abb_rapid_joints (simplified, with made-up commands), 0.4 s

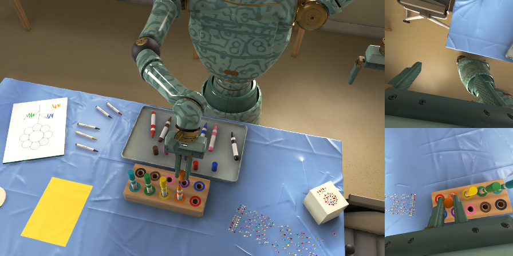R joints 99 8 -79 57 86 -91 76, 729 -62 173, 49 1 -87, 1 -100 0, 18. L joints 27 135 -13 116 159 -91 37, 363 440 304, 0 0 -100, 0 -100 0, 110. Torso joints 227. Base. Camera 1195 73 1046, -58 -13 -80, -23 97 1
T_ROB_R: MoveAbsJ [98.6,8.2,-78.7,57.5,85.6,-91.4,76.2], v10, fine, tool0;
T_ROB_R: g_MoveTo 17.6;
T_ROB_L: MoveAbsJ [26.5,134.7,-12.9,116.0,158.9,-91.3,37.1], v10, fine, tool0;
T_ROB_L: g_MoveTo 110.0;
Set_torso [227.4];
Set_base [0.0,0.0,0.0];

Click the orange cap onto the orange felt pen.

T_ROB_R: MoveAbsJ [99.3,5.3,-78.0,50.0,84.4,-89.7,72.7], v80, fine, tool0;
T_ROB_R: g_MoveTo 0.4;
Set_base [0.0,0.2,0.0];
